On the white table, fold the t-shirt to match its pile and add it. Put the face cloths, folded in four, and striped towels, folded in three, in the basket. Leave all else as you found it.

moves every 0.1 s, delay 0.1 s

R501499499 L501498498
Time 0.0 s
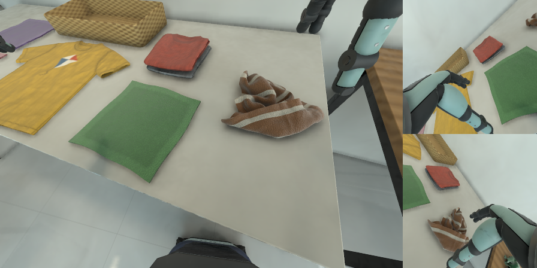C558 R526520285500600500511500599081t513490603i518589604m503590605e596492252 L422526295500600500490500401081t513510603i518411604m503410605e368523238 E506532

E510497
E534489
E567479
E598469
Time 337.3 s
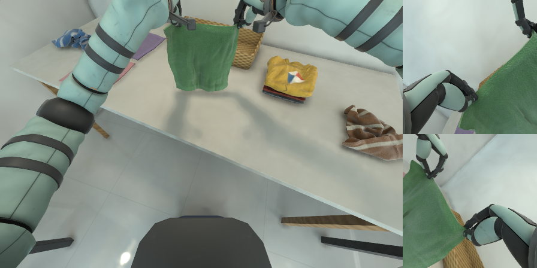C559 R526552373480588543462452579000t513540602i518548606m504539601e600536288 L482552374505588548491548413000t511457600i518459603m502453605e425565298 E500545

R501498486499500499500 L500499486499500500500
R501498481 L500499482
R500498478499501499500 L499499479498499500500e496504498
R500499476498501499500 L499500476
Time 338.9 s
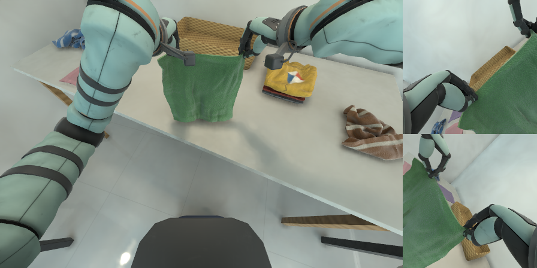C559 R526555341484593534461463584000t513540602i518548606m504539601e611530277 L482555341504593537490537408000t511457600i518459603m502453605e426575295 E500545

R500510520496500498500 L499510519496500500500
R500506521497500499500 L499507522497500500500
R500506521498500499500 L499505522498500500500
R500506521498500498500 L499505521498500500500
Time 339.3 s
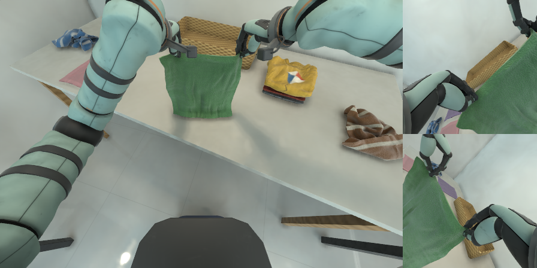C559 R526560351487595528460469586000t513540602i518548606m504539601e607533282 L482560351503595531490531405000t511457600i518459603m502453605e426574295 E500545

R500508521 L499508520498500500500
R499510519499500499500 L499510519499500500500
R500512518 L499512518499500500500
R500513517499500499500 L499513517
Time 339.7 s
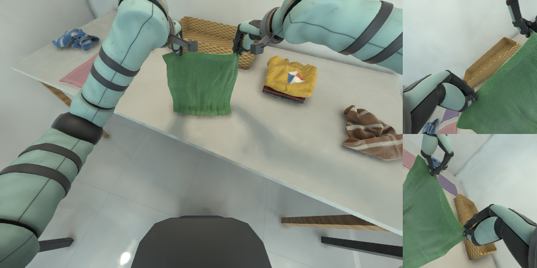C559 R526564360488596525459472587000t513540602i518548606m504539601e602536286 L482565360503596528490528404000t511457600i518460603m502453605e426573296 E500545

R500515517 L499514517499500500500
R500516516499500499500 L499515517
R500516516 L499516516499500500500
R500516516499500500500 L499516516
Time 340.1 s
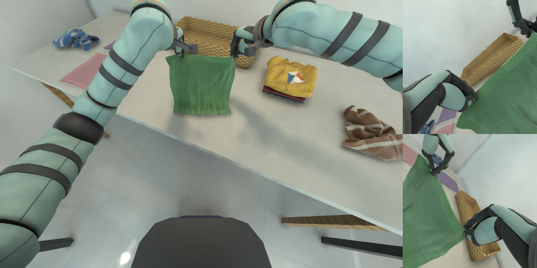C559 R526572367490597524459474588000t513540602i518548606m504539601e598540289 L482572368503597526490526404000t511457600i518460603m502453605e427573296 E500545

R500515516 L499515516499500501500
R500515516499500499500 L499515516
R501515516e486507508 L499515516499499500500
R500515516499500499500 L499515516
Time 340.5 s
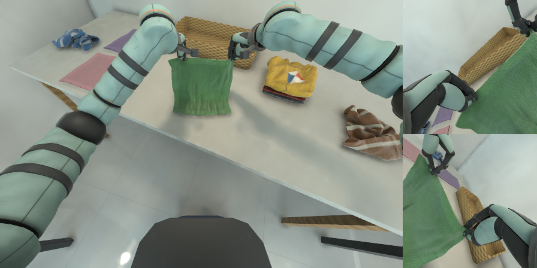C559 R527579375490597521459476588000t512540602i518548606m504539601e593544292 L482579375502597523490524403000t511457600i518460603m502453605e429573296 E500545

R500515516 L499515516499500500500
R500516516499500499500 L499516516
R500516515 L500515516499500500500
R501516514500500499500 L499515515
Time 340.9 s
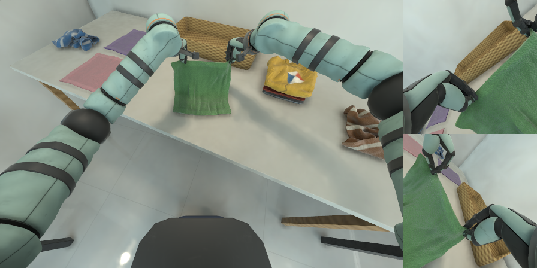C559 R526587383491598519459479588000t513540602i518548606m504539601e587547296 L482587383502598521490521403000t511457600i517460603m502453605e432572297 E500545

R501514513499500499500 L499514513500500500500
R500512511 L499512511500500500500
R500508508 L499508508
R500505505 L499505505500500500500
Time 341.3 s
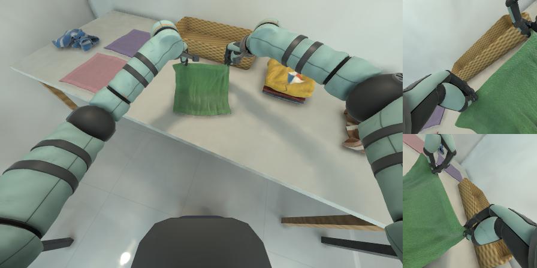C559 R527592388492598518458480589000t512540602i518548606m504539601e581551297 L482592388503598520490521403000t511457600i517460603m502453605e435570298 E500545

R500502502 L499502502
hold
hold
L499499498
R500498497
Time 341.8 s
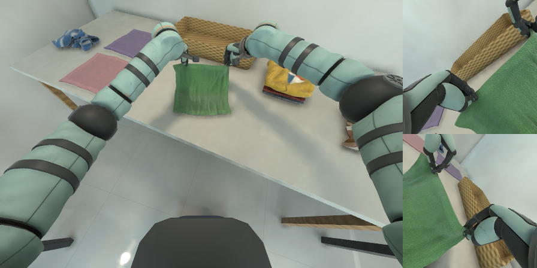C559 R527593389492598519458480589000t512540602i518548606m504539601e580551298 L482593389503598520490521403000t511457600i517460603m502453605e436570298 E500545

R500496495 L499497495
R500495491 L499495491501500500500
R500493486501499501500 L499493487502500500500
R500492483502499501500 L499492483502500500500
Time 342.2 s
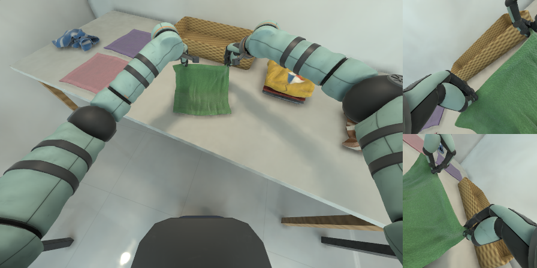C559 R527593387492598519459480589000t512540602i518548606m504539601e582551297 L482593388503598521490521403000t511457600i517460603m502453605e435571297 E500545

R500493480503500501500 L499494479503500500500
R500496477503500502500 L499496477504500500500e485512494
R500499475504500502500 L499499476504500500500
R500502475505500502500 L499502476505500500500
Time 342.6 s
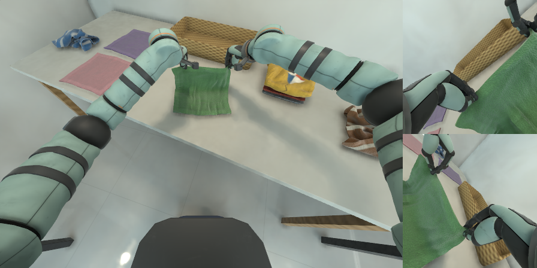C559 R526590378489597524459474587000t513540602i518548606m504539601e593551293 L482591379503596527490527404000t511457600i517460603m502453605e427578294 E500545

R501503475505500503500e518506489 L499504476505500499500
R501505475505500503500 L499505476505500499500
R500507476504499502500 L499506476505500500500m502512494
R500508477504499502500 L499508477505499500500
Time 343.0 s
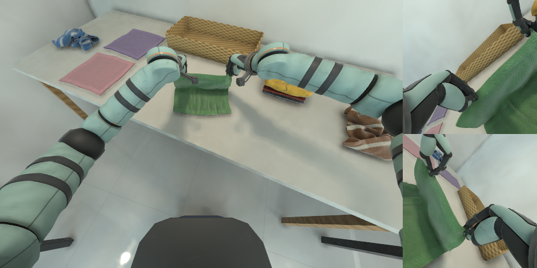C559 R526593368486594531460466585000t513540602i518548606m504539601e600555287 L482593369504594534490534407000t511457600i517460603m503453605e422586288 E500545

R500509478504500502500 L499509478504499499500t505480488
R500511478504500502500 L499511478504500499500
R500511479504500502500 L499511479504500500500
R500512479504500502500 L499512480504500500500
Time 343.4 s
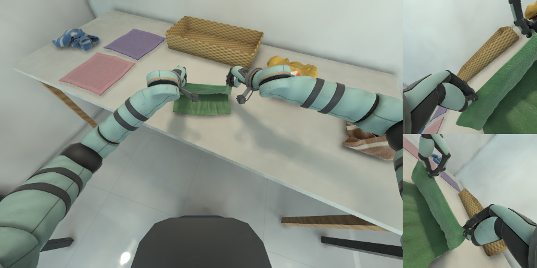C559 R526597359483591537461459582000t513540602i518548606m504539601e605562282 L482597360504591541491541409000t512457600i518460603m505452606e418594282 E500545

R500513480504500502500 L500513481504500500500e491511486
R500513481504500502500 L500513481504500500500e491510487
R499514482503500502500 L499514482504500499500
R499514483503500502500 L499515483504500499500
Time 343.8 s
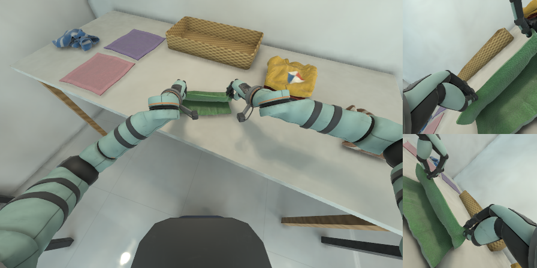C559 R526603352481589542462454580000t513540602i518548606m504539601e608569277 L482603353504589546491546412000t512457600i518460603m505452606e415598277 E500545

R500513485503500501500 L499513485504500500500
R500512487503500501500 L499512487503500500500
R500509490502500501500 L500509490502500500500
R500506492 L500506493
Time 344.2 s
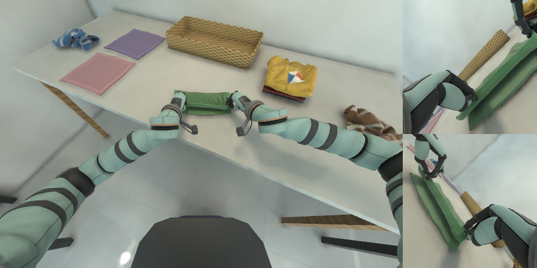C559 R526609346479586546463449578000t512540602i518548606m504539601e609577272 L482609347505586551491551414000t512457600i518460603m505452606e413603270 E500545

R500502496501499500500 L499503496501500500500
hold
R500499499
hold
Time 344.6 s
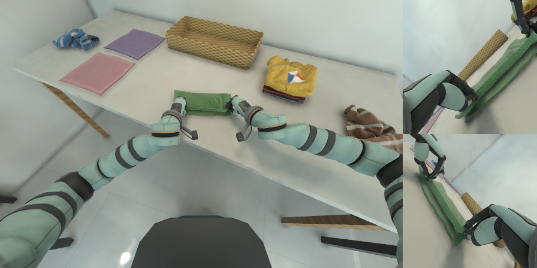C559 R526611345478585547463448577000t512540602i518548606m504539601e610579270 L482611345505585552491552415000t512457600i518460603m505452606e412604269 E500545

hold
R500498498 L500498498
R500499496 L500499496
R500500495 L499500495
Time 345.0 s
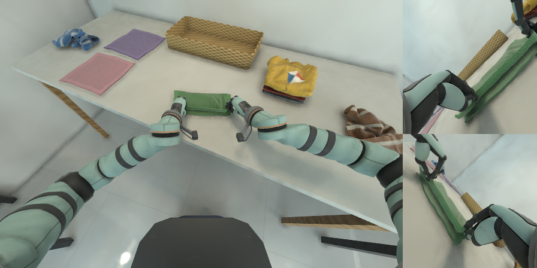C559 R526611344478585547463448577000t512540602i518548606m504539601e610579270 L482611344505585552491552415000t512457600i518460603m505452606e413604268 E500545

R500499495 L499499495
R500498495t503516492i498482492m500501501e501498500 L499498495t503488493i499509495m499509495
R500497495t501502499i499492497m500506503e501497501 L499498496t502502501i500499500m499503498
R500497496t500487503i499504499m499513504e500499500 L499497496t501516504i501489502m499496499
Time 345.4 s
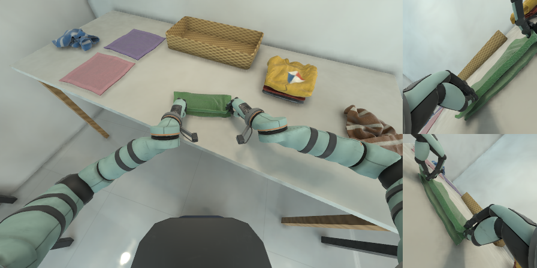C559 R526611342478585547463448577000t512540602i519548606m504540602e610579269 L482611343505585552491552415000t511457600i518459603m504452606e412605267 E500545

R500497496t500489503i499500499m500509504 L499496496t501514504i500492502m499499499
R500497495t500484503i499504499m500514503 L500496496t502522504i500488502m499495499
R500497495t500493501i500501500m501508502 L500497496t501510502i499492501m500498499
R499496496t500492500i499507499m501512500 L499497496t500509500i499487500m500493499
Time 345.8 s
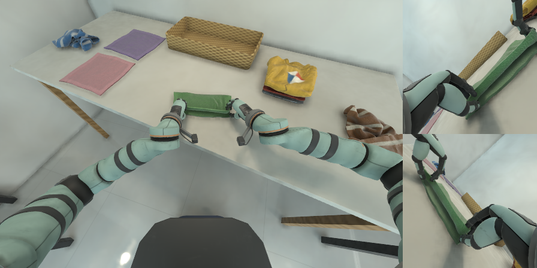C559 R526611341478585547463448577015t512525605i518554606m504553606e611579268 L482611341505585552491552415016t513476605i518448605m503446605e412605267 E500545

R499496496t500499499i499502499m500507500 L499497496t500501500i499492500m500497499
R500496496t500495500i499506499m500511499 L500497495t500505500i499487500m500493499
R500496496t500492500i499508499m500513499 L500497495t500507500i499487499m500492499
Ri500507499m500512499 Lt500506500i500488499m501493499
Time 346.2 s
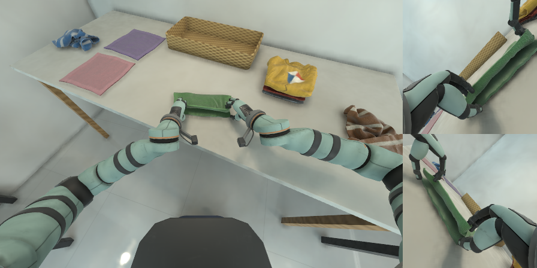C559 R526610339478586547463448577031t512520605i517564605m504564605e611578268 L482610340505585552491552415032t513481605i517436605m503436605e412606266 E500545

Ri500504499 Li500492500m501496500
Rm500504500 Li500496500
Ri500498500m500501501 Li500499501m500502500
Ri499496501m500499501 L500498499i500501501m500503500
Ri499495501m500498501 Li500503501m500505500
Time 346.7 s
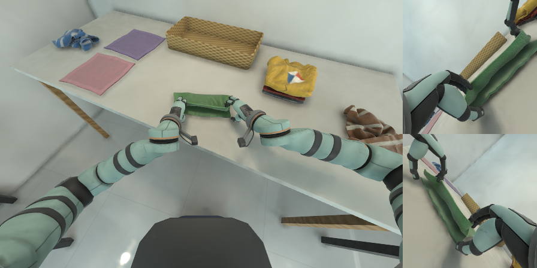C559 R526610339478586547463448577040t512515605i518568605m503569605e612578268 L482610340505585552491552415041t513484605i517431605m503432605e412606266 E500545

Ri499495501m501498501 Li500503500
Ri500495500m501498501 Li500503500m501505500
Rm501498501 Li500503500
Ri500496500m500498500
Li500502500m500502500
Rm500499500
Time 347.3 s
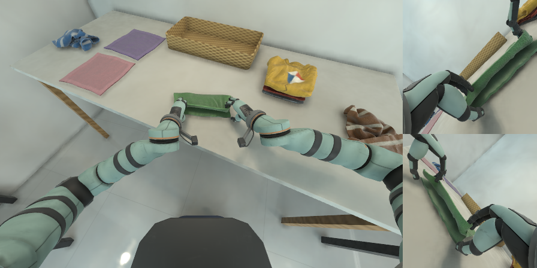C559 R526610339478586547463448577035t512515605i518562606m504564605e612578268 L482610340505585552491552415035t513484605i518437605m504438605e412606266 E500545

R500499498499501500500t500498500i500501500m500502500 L499498499499500500500t500503500i500498500m500498500
R501499497497501499500i500502500m500503500 L499498498497500500500i500497500e499497504
R501499496495501498500t500496500i499504500m500505500 L499499496495500500500t500504500i500495500m500495500
R501499495495501497500i499505500m500505500 L499499496494500500500t500503500i500495500m500495500
R501499495495501497500t501497500i499504499m500504500 L499499496493500501500t500503500i499495500m500495500
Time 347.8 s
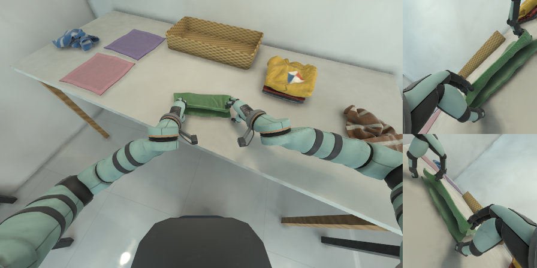C559 R527610338480588543463453580041t512513605i518566606m503567605e612576269 L481610339505588547491547412041t513488605i518433605m504434605e413605267 E500545

R501499495494502498500t501496500i500505499m500505500 L499498496494500501500t500504500i499494500m499494500
R501499495494502498500t500496500i500505499m501505500 L499498496494500500500t500504500i499495500m499494500
R501499495495501497500t500495500i500506500m501506500 L499499496494500500500t500505500i499494500m500494500
R501499495495501497500t500496500i499505500m501505499 L499499496494500501500t500504500i499495500m500494500
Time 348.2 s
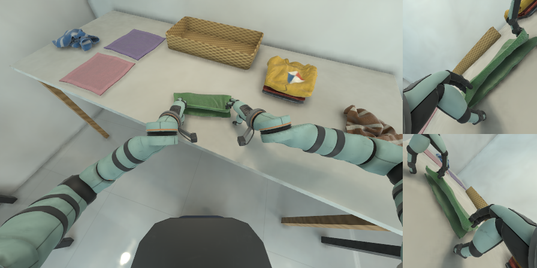C559 R527610336484592536463460584051t513509605i518572605m503573605e611574271 L481610337504592539490539409051t512491605i518427605m503428605e414606267 E500545

R501499495494501498500t500495500i499505500m500505499 L499498496494500501500t500505500i499494499m501494500
R501499495494501498500t500495500i499505500m500505499 L499499496494500500500t500505500i499494499m501494500
R501499495494502497500t500495500i499505500m500505500 L499499496494500500500t500505500i499495499m501495500
R500499495494502497500t500495500i499505500m500505500e497492507 L499499496494500501500t500505500i499495500m501494500
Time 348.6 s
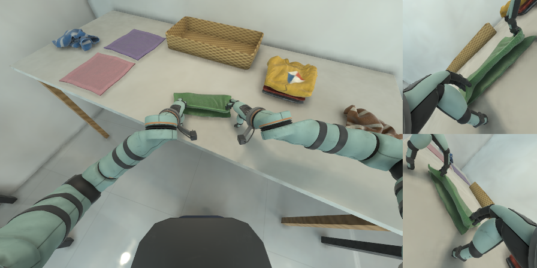C559 R528611334488595527464470588065t513503605i518580605m503580604e611571273 L481611335504596529490530405066t512497605i518419605m503419605e417606268 E500545

R500498495495501498500t500495500i499504500m500504500e498492506 L499499496494500501500t500504500i499496500
R501498495495501498500t500495500i499504500m501505500e498494505 L499499496494499500500t500505500i499495500m501495499
R500499494494501498500t500496500i499503500m501504500e497495506 L499499496494499500500t500504500m500496499
R500499494494502498500t500495499i499504499m501505500 L499499496494500501500t500506499i498496498m500495499
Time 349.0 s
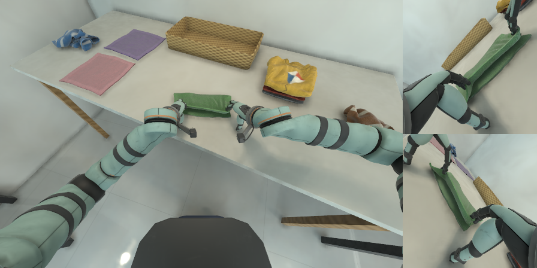C559 R529611332492598519465479591078t512496605i518587605m503587605e610568276 L481611334503598520490520403078t512504605i518413605m504413605e420607269 E500545

R500499494495502498500 L499499496494500501500
R500499494495501498500t500495499i499503499m500505500 L499498496494500501500t500505499i498496498m501495500
R500498495494501498500m500504500 L500498496495500501500e504498504
R501498496495501498500i498500500 L500499496496500500500
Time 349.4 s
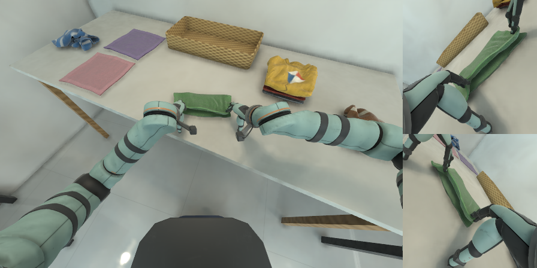C559 R529611329496599511466488593081t512491604i518592603m503592605e609566277 L480611332501599511489511401081t512509603i518412605m503408604e423607270 E500545

L499499497497500500500i499495498m500500501
R500499498499501499500i498497501m501500500 Lm500501501
Lm500502501
R499498499500500500500i499496501m501499500 Lm501504501
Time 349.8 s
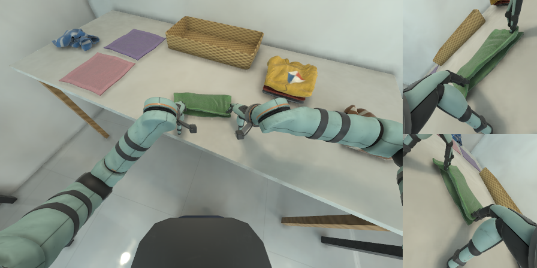C559 R529611328497600507467492594081t512490603i518592603m503592605e609566278 L480611331501600508489508401081t512511603i518409604m503406605e423607270 E500545

Li499498499
Ri498496501m500499500 Li500502501m500504500
Ri498496501 Li499502501m500511501
Li497501500m500538491
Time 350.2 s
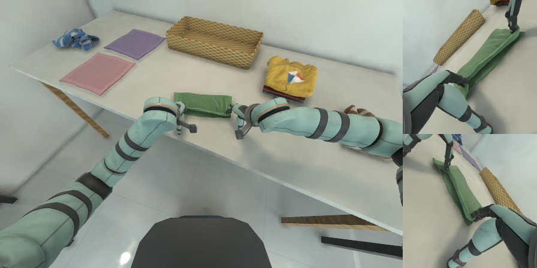C559 R529611328497600507467492594081t512490603i518590603m503590605e609566278 L480611331501600508489508401081t512511603i518411604m504409605e423607270 E500545

Ri499496501m501500500 Li495499499m501551471
Lm502542459
Ri499496501 Lm502518468
Ri499495501
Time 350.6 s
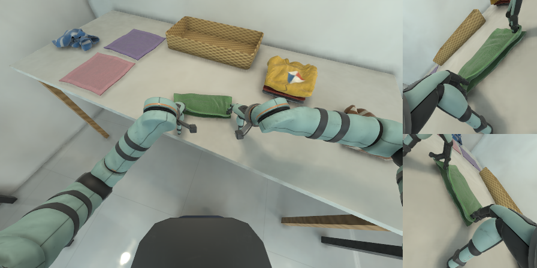C559 R529611328497600507467492594081t512490603i517588604m503589605e609566278 L480611331501600508489508401062t512510603i514411604m505461572e423607270 E500545

Ri499494502 Lm500501495
Ri499493502m501501500
Ri499493502
Ri499494501
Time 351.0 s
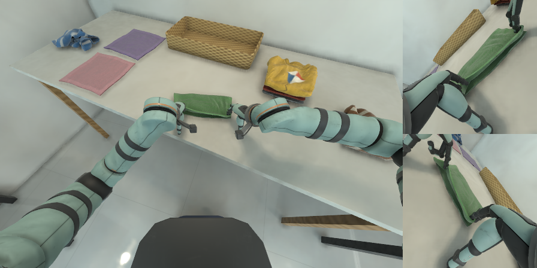C559 R529611328497600508467492594081t512490603i517583606m504589605e609566278 L480611331501600508489508401061t512511603i513411604m505463563e423607270 E500545

Ri500507498m500499500
Ri500509498m499485499
Ri498508498m500462489
Ri496504499m501452469
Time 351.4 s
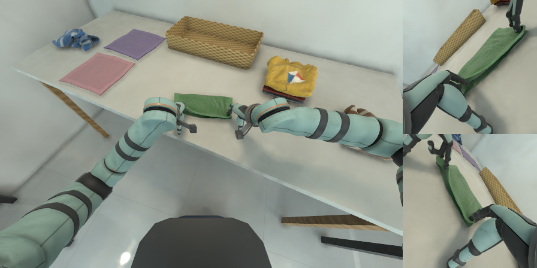C559 R529611328497600507467492594081t512490603i517587605m503581605e609566278 L480611331501600508489508401061t512511603i513411604m505463563e423607270 E500545

Rm502466462
Ri498500500m501485473
hold
Rm500498494
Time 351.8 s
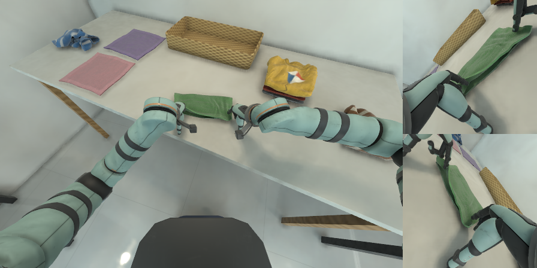C559 R529611328497600507467492594061t512490603i513589604m505538567e609566278 L480611331501600508489508401061t512511603i513411604m505463563e423607270 E500545

hold
R500496499 L500497496
R501491498 L502495490
R502485497 L502491487500502500500
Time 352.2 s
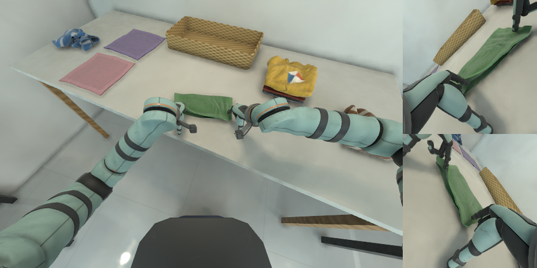C559 R529611328497600508467492594060t512490603i513589604m505536563e609565278 L481611330501600508489508401061t512511603i513411604m505463563e424607269 E500545

R504479496 L501486489500505500500
R508473499 L499482495499508500500
R512470502 L497478502498512500500
R514472504 L497478505498514501500
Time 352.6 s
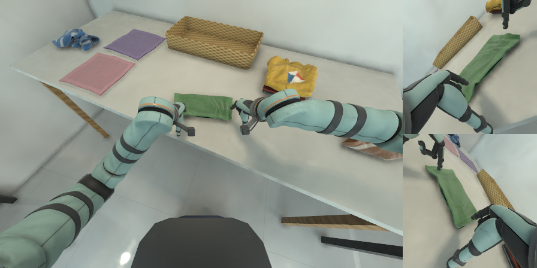C559 R531603328497600508467492594060t512490603i513589604m505536563e611560277 L481606327501600507482507402061t512511603i513411604m505463563e424607270 E500545

R514478504 L498481505499515501500
R514482504 L500486504499515500500
R513486503 L501489504499514500500
R512488503500501500500 L501490504499514500500
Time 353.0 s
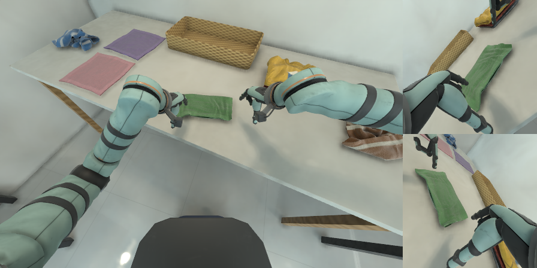C559 R539592330497600508467492594060t512490603i513589604m505536563e616551273 L481598329502600504458505409061t512511603i513411604m505463563e421601276 E500545

R512490504 L502492504499515500500
R511490503500501500500 L503492505500515501500
R511490503 L503492505500514501500
R511491503 L504493505499514500500
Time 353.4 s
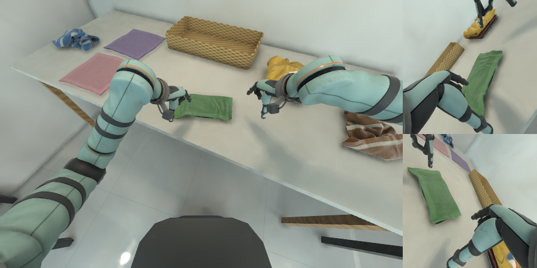C559 R544588332497600507468492594060t512490603i513589604m505536563e619547270 L482595332501600503438503421061t512511603i513411604m505463563e420597280 E500545

R510492503501501499500 L505494506499515500500
R510493504 L504494506500515500500
R510494504500501500500 L505494506500514500500
R509495503 L506496507500514501500
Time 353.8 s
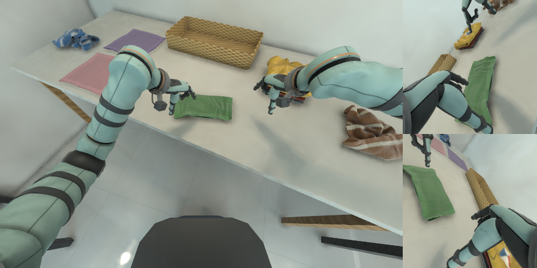C559 R549586334498600508469492595060t512490603i513589604m505536563e620545267 L484593335502600502422502437061t512511603i513411604m505463563e421593283 E500545

R508495503500501500500 L507496507499515501500
R508496503 L507497506499514500500e512493508
R507496503500501500500 L506498506500512500500e512495506
R505497502 L505497505500509500500e510495506
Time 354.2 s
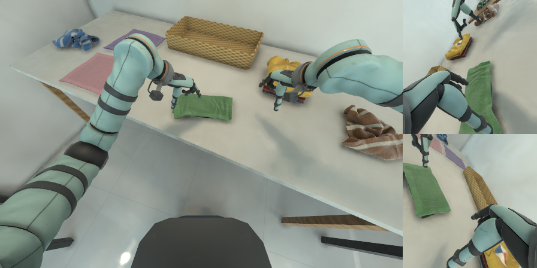C559 R553584336498600508470492595060t512490603i513589604m505536563e621544266 L487592338501600500410501455061t512511603i513411604m505463563e425590287 E500545

R503498501 L504498503500507500500
R501499501 L502498501500504500500
hold
hold
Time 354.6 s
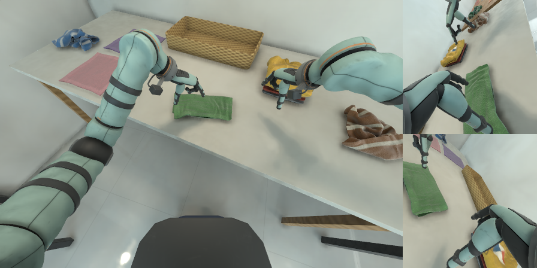C559 R554584337497600508471492595060t512490603i513589604m505536563e621544265 L489591340501600500407500464061t512511603i513411604m505463563e427588288 E500545

L499499499
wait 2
Li501500500m500499509
Li503500501m499489528
Li504500500m498465539
